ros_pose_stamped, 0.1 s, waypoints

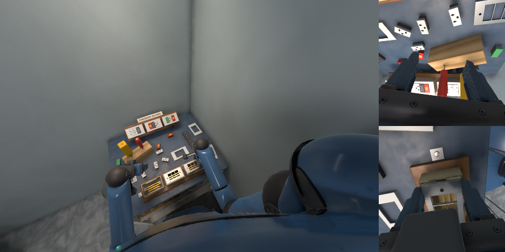R 405 -174 65, -1 1 -100, -98 -18 0, 63. L 431 169 177, 49 -9 -87, 18 98 0, 72. Base. Camera 103 -22 851, 60 -18 -78, -28 -96 0
right_pose: {position: {x: 0.4047, y: -0.1737, z: 0.0652}, orientation: {x: -0.767, y: 0.642, z: 0.004, w: 0.000}}
right_gripper: {position: 0.0630}
left_pose: {position: {x: 0.4309, y: 0.1686, z: 0.1774}, orientation: {x: 0.085, y: 0.962, z: -0.023, w: 0.258}}
left_gripper: {position: 0.0718}
base: {forward: 0.0000, left: 0.0000, turn_left: 0.000}

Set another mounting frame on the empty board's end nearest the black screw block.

right_pose: {position: {x: 0.4047, y: -0.1738, z: 0.0594}, orientation: {x: -0.764, y: 0.645, z: 0.004, w: 0.001}}
right_gripper: {position: 0.0531}
left_pose: {position: {x: 0.4309, y: 0.1687, z: 0.1775}, orientation: {x: 0.085, y: 0.962, z: -0.023, w: 0.258}}
base: {forward: 0.0003, left: -0.0002, turn_left: 0.000}
